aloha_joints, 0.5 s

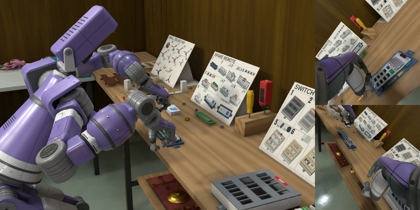R joints 148 127 -87 128 103 -81 -15, 290 -437 128, -1 0 -100, 95 31 0, 7, tips 18 31 106, 18 63 108, 6 43 74, -10 40 66. L joints 136 12 -93 109 62 -90 78, 498 -65 108, 5 18 -98, -96 27 0, 2, tips 18 -34 107, 19 -56 108, 7 -45 63, -11 -43 55. Torso joints 292. Base. Camera -279 -1432 696, 46 82 -34, 87 -50 -3
[2.376, 0.215, -1.625, 1.906, 1.084, -1.563, 1.370, 0.02, 0.018, -0.034, 0.107, 0.019, -0.056, 0.108, 0.007, -0.045, 0.063, -0.011, -0.043, 0.055, 2.591, 2.215, -1.514, 2.230, 1.793, -1.409, -0.264, 0.07, 0.018, 0.031, 0.106, 0.018, 0.063, 0.108, 0.006, 0.043, 0.074, -0.010, 0.040, 0.066, 0.292, 0.000, 0.000, 0.000]

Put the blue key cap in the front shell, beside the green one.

[2.376, 0.218, -1.625, 1.907, 1.084, -1.562, 1.369, 0.00, 0.019, -0.042, 0.103, 0.020, -0.048, 0.103, 0.007, -0.045, 0.063, -0.011, -0.044, 0.055, 2.591, 2.214, -1.513, 2.232, 1.792, -1.409, -0.260, 0.08, 0.018, 0.031, 0.106, 0.018, 0.063, 0.108, 0.006, 0.044, 0.074, -0.010, 0.040, 0.066, 0.292, -0.008, -0.055, 0.053]
